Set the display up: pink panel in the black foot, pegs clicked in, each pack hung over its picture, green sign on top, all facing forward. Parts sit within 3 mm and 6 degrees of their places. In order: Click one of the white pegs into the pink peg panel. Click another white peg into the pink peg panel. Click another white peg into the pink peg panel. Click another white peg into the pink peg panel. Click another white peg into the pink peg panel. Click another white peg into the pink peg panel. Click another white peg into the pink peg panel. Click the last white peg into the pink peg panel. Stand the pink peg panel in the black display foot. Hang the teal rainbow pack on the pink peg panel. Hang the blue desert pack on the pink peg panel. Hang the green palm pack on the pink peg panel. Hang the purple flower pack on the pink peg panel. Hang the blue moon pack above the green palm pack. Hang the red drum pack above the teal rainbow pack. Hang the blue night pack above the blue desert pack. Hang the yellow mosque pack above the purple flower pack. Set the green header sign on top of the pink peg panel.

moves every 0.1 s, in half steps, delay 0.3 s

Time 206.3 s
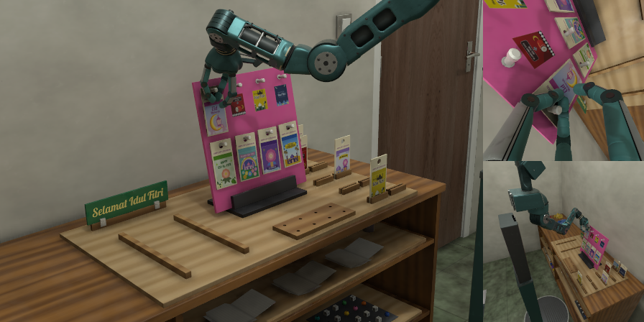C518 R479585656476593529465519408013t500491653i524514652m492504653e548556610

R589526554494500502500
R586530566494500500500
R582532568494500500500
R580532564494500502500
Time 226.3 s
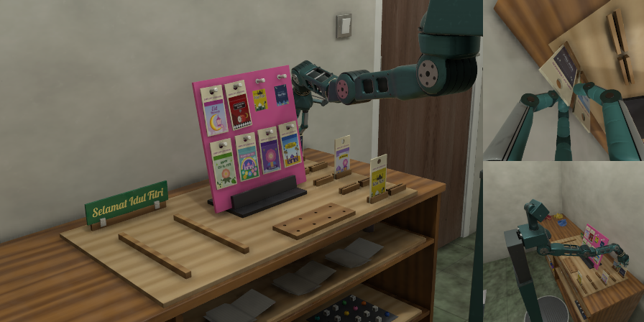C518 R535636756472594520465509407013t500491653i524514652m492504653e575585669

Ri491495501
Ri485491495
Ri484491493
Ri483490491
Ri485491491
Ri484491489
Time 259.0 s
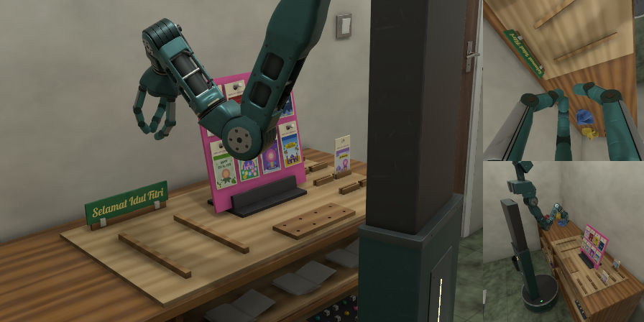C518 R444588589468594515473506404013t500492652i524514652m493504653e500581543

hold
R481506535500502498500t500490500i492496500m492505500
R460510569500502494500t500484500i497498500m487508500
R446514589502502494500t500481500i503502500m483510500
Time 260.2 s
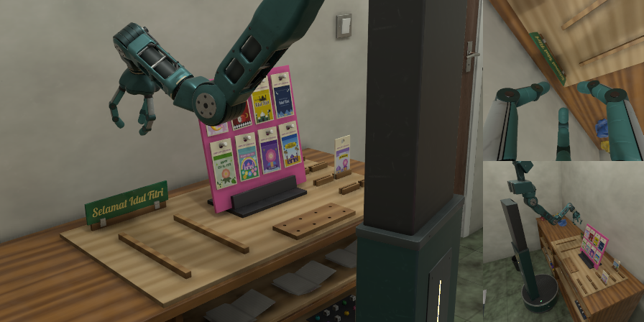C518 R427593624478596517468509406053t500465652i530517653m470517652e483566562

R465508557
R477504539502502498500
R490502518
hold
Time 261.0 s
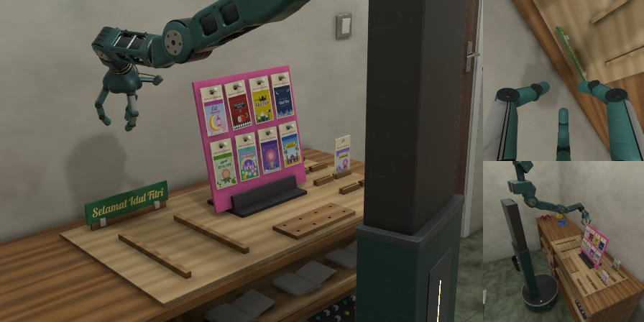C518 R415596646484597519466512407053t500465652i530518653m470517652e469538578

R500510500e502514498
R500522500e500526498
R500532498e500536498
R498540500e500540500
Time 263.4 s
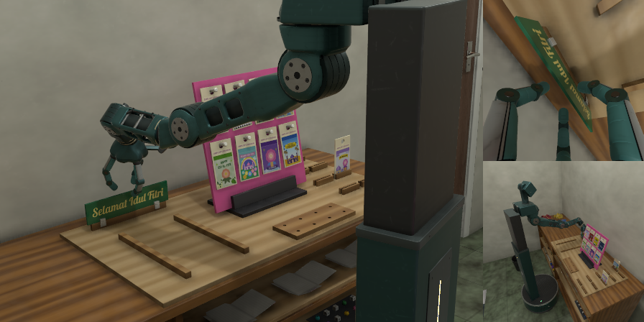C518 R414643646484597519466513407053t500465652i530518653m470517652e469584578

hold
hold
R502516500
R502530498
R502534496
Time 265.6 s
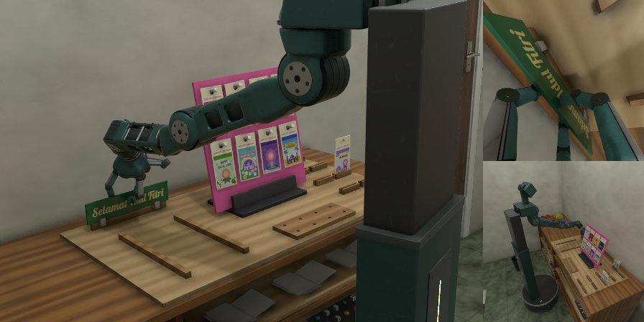C518 R415653645484597519466513407031t500465652i502501641m470517652e469585578

hold
R498500502t500502500i488493488
Ri488493489m501499500
hold
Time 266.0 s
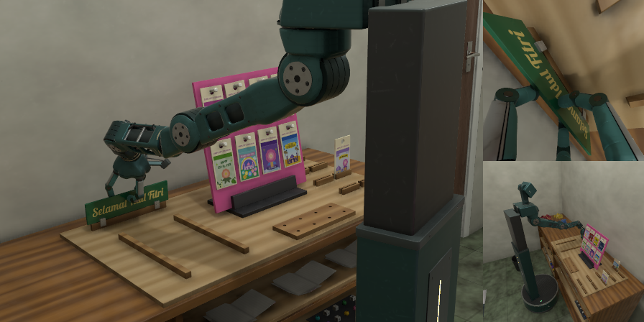C518 R416653645484597519467513407032t500464653i499500638m469518653e470587577

R500498500
R500492500e498498500
R500484500e498482502
R498470502e498468502
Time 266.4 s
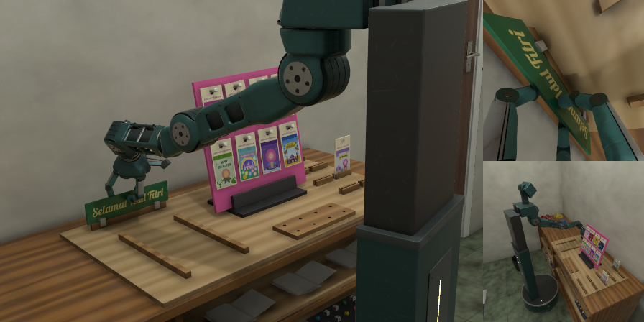C518 R415653645484597519467513407032t500463653i500500639m469518653e470586577

R500460500e500462500
R500450500e500460500
R502446498e502460498
R502444500e502460498
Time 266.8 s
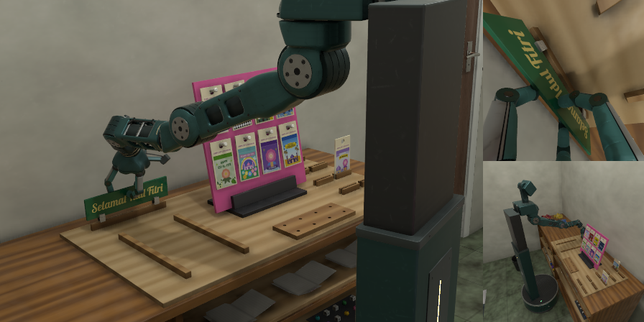C518 R415649645483597520467513407032t500464653i499499638m469518653e470583577

R500450500m503499500e500456500
R502458498e500456500
R500458498m503498499e500454500
R500454500i489494490e500454500
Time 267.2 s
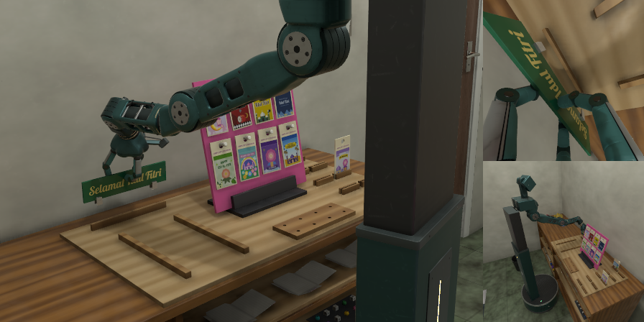C518 R415637645483597520466513407033t500463653i499499638m469518653e470575577

R500452500e500454502
R502454500e500454502
R500454500e500454500
R500456500e500454500
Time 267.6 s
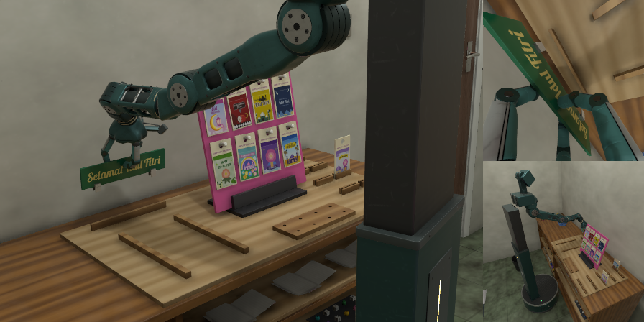C518 R415627645483597520466513407033t500463653i499499638m469518653e470565577

R500454500e500456500
R500456500e500454500
R500456500e500454500
R500456500e500454500
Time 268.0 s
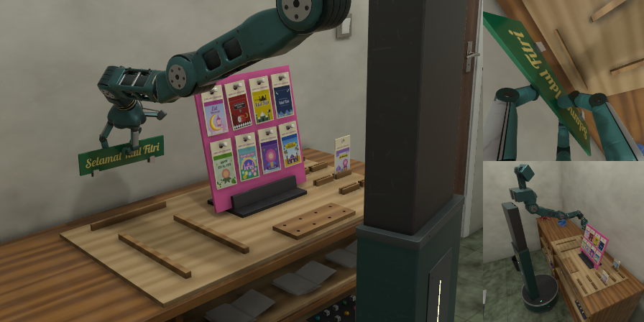C518 R415618645483597520466513407033t500463653i499499638m469518653e470555577

R500462500e498452502
R500472498e498452502
R500484498
R500494500
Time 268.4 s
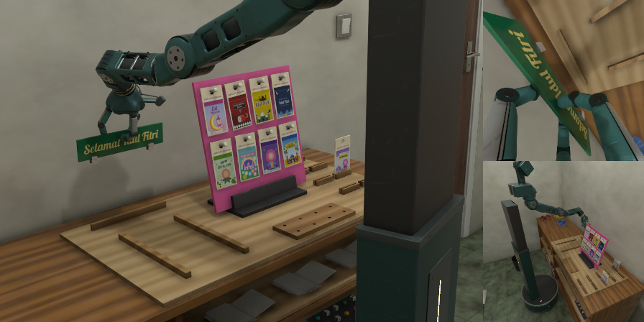C518 R415608645483597520466513407033t500463653i499499638m469518653e470546577

hold
hold
hold
hold
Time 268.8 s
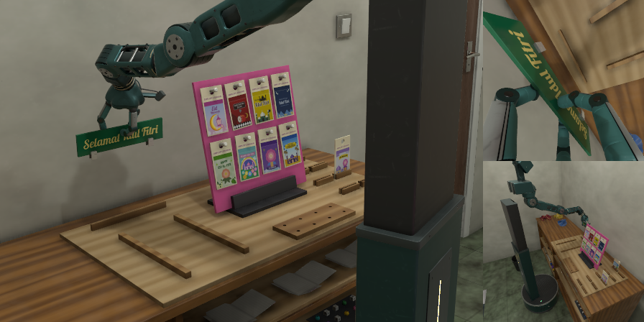C518 R415606645483597520466513407033t500463653i499499638m469518653e470540577

R524474515498500500500
R549452531498500498500
R567442542
R569440546
R571440546
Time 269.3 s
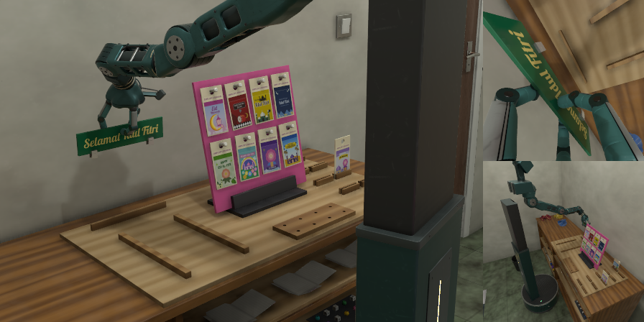C518 R416605645483597519466513407033t500463653i499499638m469518653e471542577

R569438546498500498500
R569440544
R567438546
R569440546
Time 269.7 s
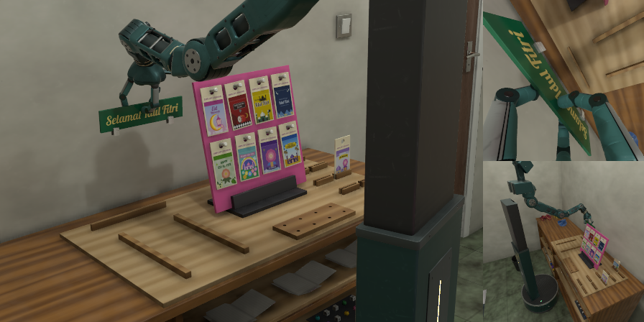C518 R431591656484597519466513407033t500463653i499499638m469518653e480548581

R571438546
R571440546
R569442544498500498500
R571442542
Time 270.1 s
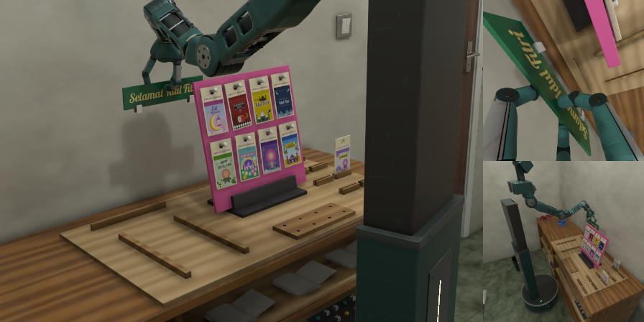C518 R444580664485597518466512407033t500463653i499499638m469518653e486547588

R575444540
R581448536
R587452530
R591458526
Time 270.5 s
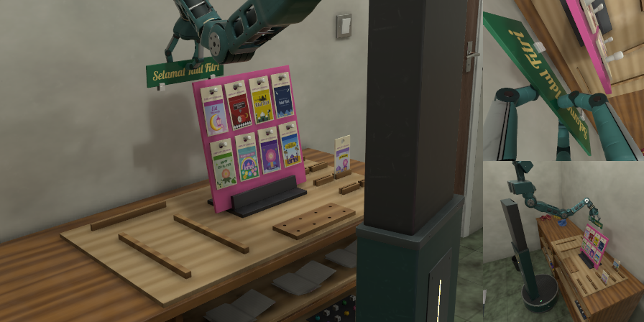C518 R462566674485597517466511406033t500463653i499499638m469518653e493541596

R593464522498500498500
R592474518
R586486512
R560512500
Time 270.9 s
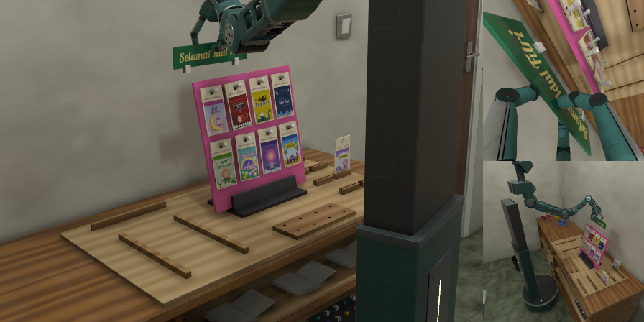C518 R480556681485597517466511406033t500463653i499499638m469518653e502537602

R534528493
R512524494
hold
R498500498
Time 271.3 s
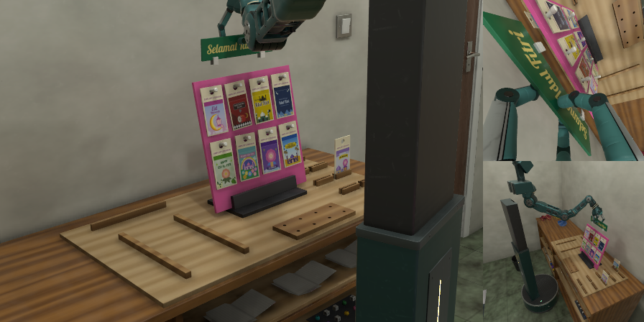C518 R497554683486598516466511406033t500463653i499499638m469518653e512538605

hold
hold
R502508498498498498500
R504518496496498494500
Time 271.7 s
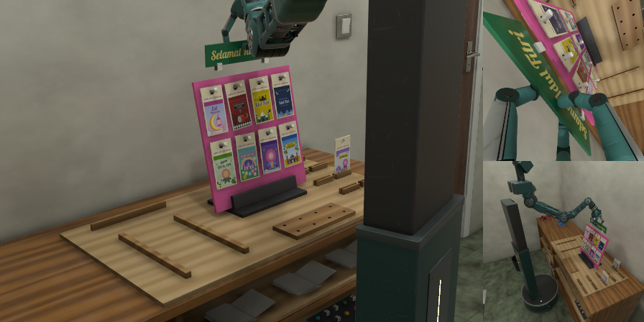C518 R499557682486598516467511406033t500463653i499499638m469518653e513541604

R504520496
R502516496
R502512498
R500508500
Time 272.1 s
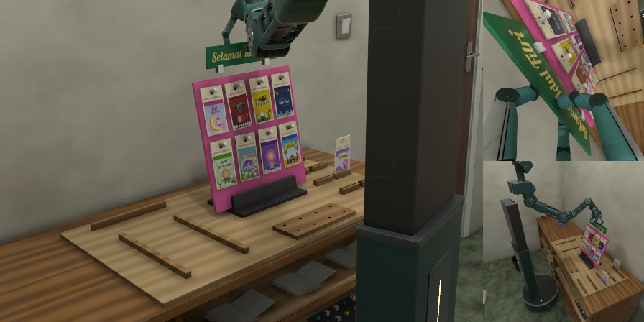C518 R499559682488598515467510406033t500463653i499499638m469518653e513541604

R498504502
R494504504
R492504508
R492504508498500500500
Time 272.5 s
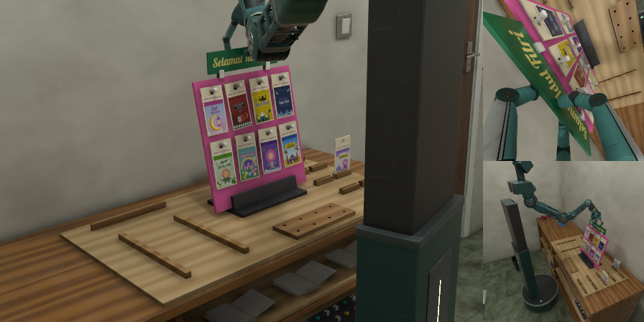C518 R500561682489598514468510406033t500463653i499499638m469518653e513543603

R492504508492500494500
R492502508486500488500
R494502506484500486500
R494504504486500486500
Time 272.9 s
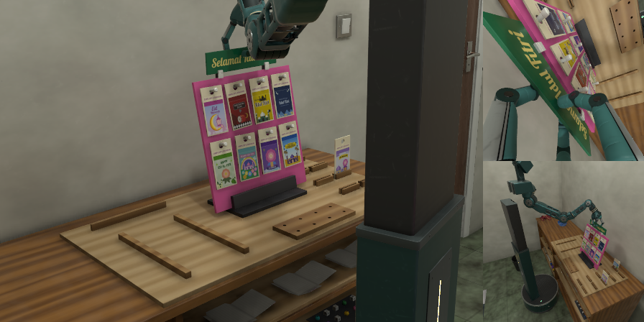C518 R499562683489598514468510406033t500463653i499499638m469518653e512541603

R496506504490500488500
R498506502492500490500
R500506500
R500504500498500498500
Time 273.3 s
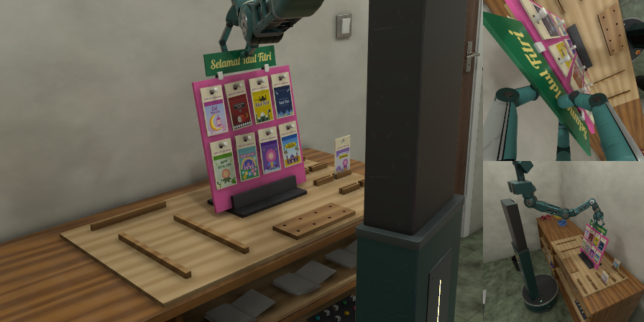C518 R498563684498600502468501405033t500463653i499499638m469518653e509532607

hold
R500500500
hold
hold
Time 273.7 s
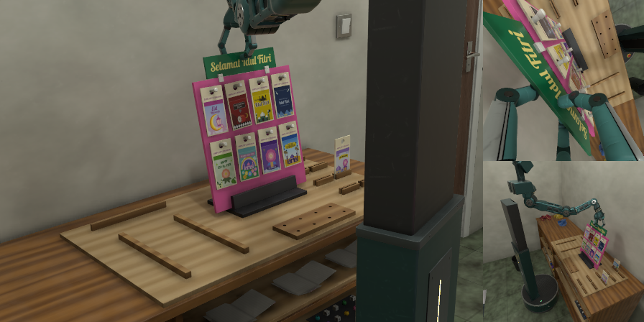C518 R497564684502600498468499405033t500463653i499499638m469518653e508528608

Rt500488500i507504507m491505500
Rt500479498i512507506m486508499
Rt500479498m486508499
Rt500491499i513507505
Rt500505500i515509506m501500500
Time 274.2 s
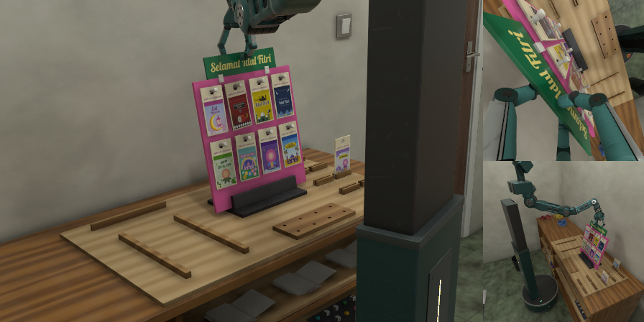C518 R497565684502600498468499405035t500461653i499499639m467519653e508528608

Rt500510501i517510507m504498501
Ri517510505m505497500
Rt500505500i516509503m503498500
Rt500502500i514508501
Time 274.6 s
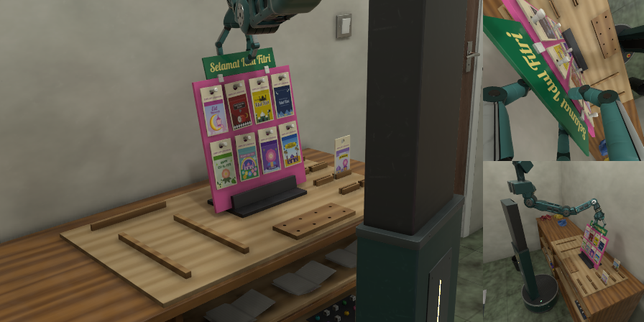C518 R498565684502600498468499405067t500445652i515509647m455526652e508528608

hold
hold
hold
R498486502506500506500
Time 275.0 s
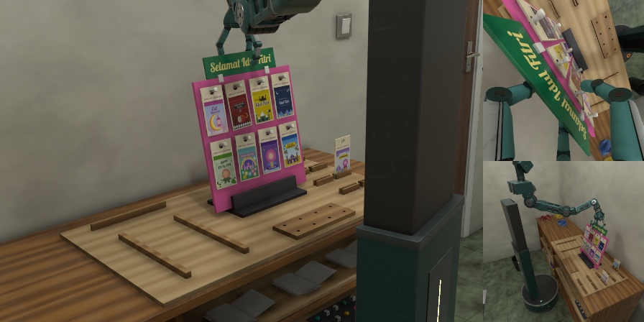C518 R498565684502600498468499405073t500453652i535520652m459523652e508528608

R494468506512500512500
R494452506516500516500
R498444500518500518500
R521452477518500516500
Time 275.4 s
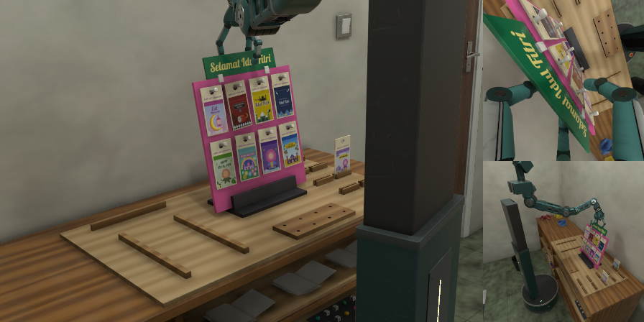C518 R497563685499600501468501405076t500453652i539523652m460523652e508528608

R547468449516500514500
R564486426512500512500
R572496418510500512500
R574502416508500510500
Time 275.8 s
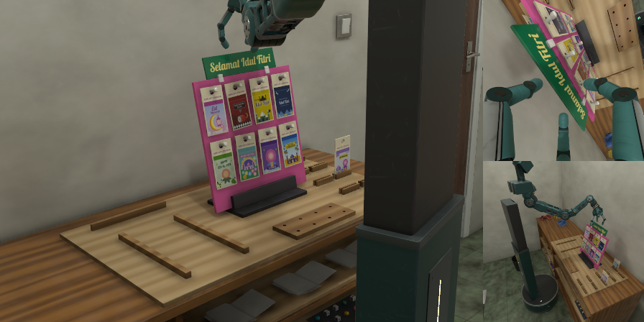C518 R499552682488598515468510406076t500453652i539523652m460523652e511535606

R572502420508500508500
R558502434506498506500
R543502453504498506500
R523502475
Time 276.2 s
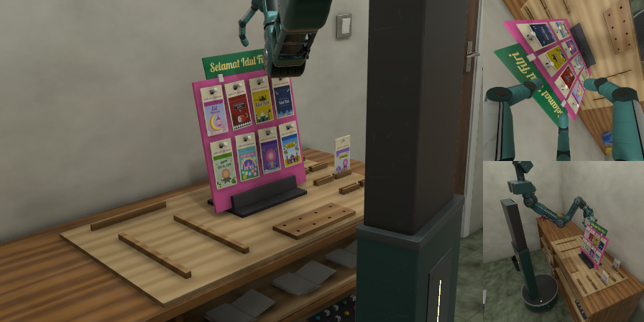C518 R513551666481595524466516407076t500453652i539523652m460523652e521552599

hold
hold
R498500500
hold
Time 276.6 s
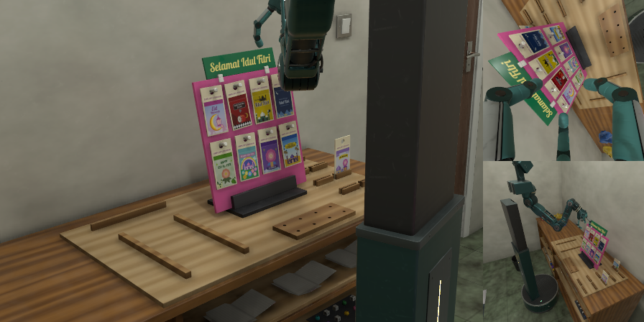C518 R521551657477593527466519408076t500453652i539523652m460523652e529559594

hold
hold
hold
hold
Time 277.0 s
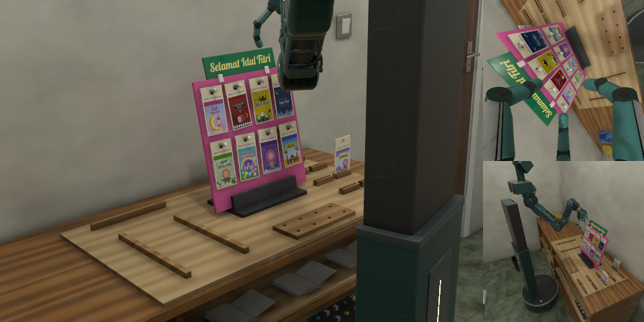C518 R521551657477594526467518408076t500453652i539523652m460523652e529558594

hold
hold
hold
hold
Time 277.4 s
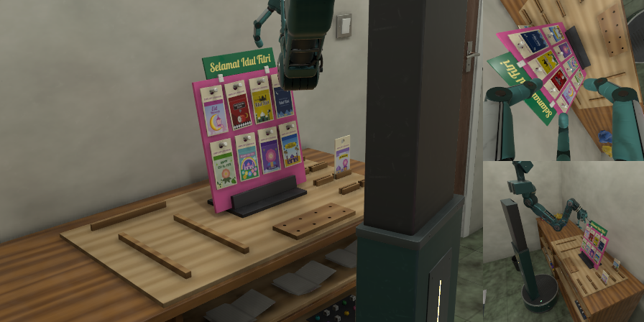C518 R521551657477594526467518407076t500453652i539523652m460523652e529558594

hold
hold
hold
hold
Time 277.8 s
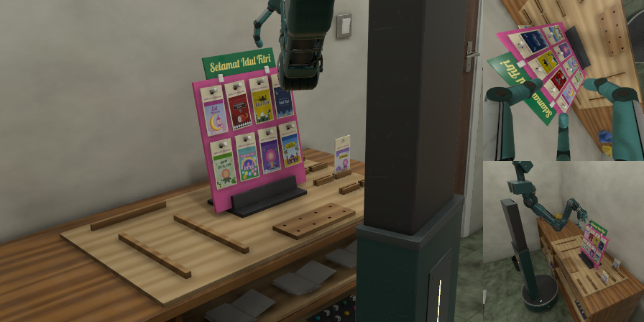C518 R521551657477594526467518407076t500453652i539523652m460523652e529558594

done
